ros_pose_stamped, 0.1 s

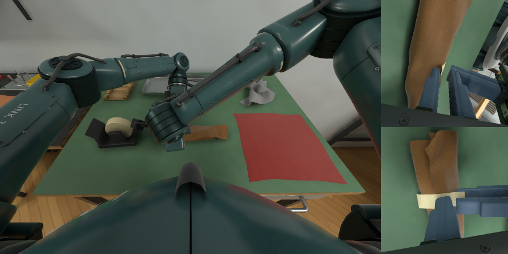R 387 45 866, 54 0 -84, 83 12 54, 0. L 418 44 869, -75 1 -66, -65 -11 75, 14. Base. Head 0 50. Camera 106 0 1228, 64 0 -77, 0 -100 0
right_pose: {position: {x: 0.3866, y: 0.0447, z: 0.8657}, orientation: {x: 0.635, y: 0.718, z: 0.189, w: 0.212}}
right_gripper: {position: 0.0000}
left_pose: {position: {x: 0.4184, y: 0.0444, z: 0.8689}, orientation: {x: 0.677, y: -0.609, z: -0.310, w: 0.274}}
left_gripper: {position: 0.0141}
base: {forward: 0.0000, left: 0.0000, turn_left: 0.000}
head: {pan: 0.001, tilt: 0.872}

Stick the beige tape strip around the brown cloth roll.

right_pose: {position: {x: 0.3869, y: 0.0447, z: 0.8650}, orientation: {x: 0.635, y: 0.718, z: 0.189, w: 0.212}}
left_pose: {position: {x: 0.4184, y: 0.0443, z: 0.8683}, orientation: {x: 0.676, y: -0.609, z: -0.311, w: 0.274}}
base: {forward: -0.0001, left: 0.0000, turn_left: 0.000}
head: {pan: 0.003, tilt: 0.872}
